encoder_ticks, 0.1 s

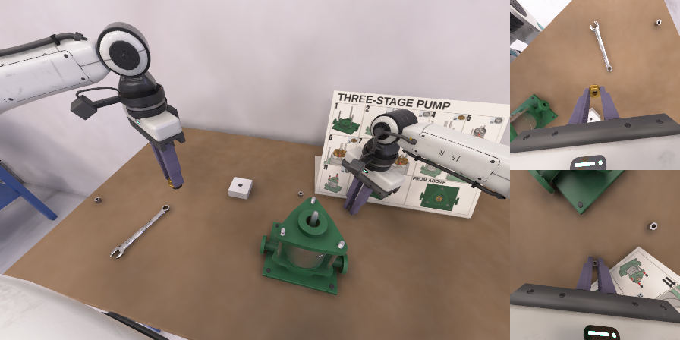R joints 87 15 -96 61 -89 83 -91, 573 -101 14, 0 0 -100, 68 73 0, 12. L joints 103 69 -90 115 99 -100 24, 392 326 152, 0 1 -100, 39 92 1, 24. Torso joints 355. Base. Head 21 43. Camera 148 30 480, 69 26 -68, 36 -93 0
3037,2217,956,2742,1033,2991,1017,12,3225,2838,1023,3358,3179,915,2317,24,355,0,0,2048,2286,2532

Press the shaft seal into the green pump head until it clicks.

3037,2218,957,2743,1033,2991,1018,0,3231,2754,1047,3372,3214,910,2420,0,355,0,0,2048,2286,2532
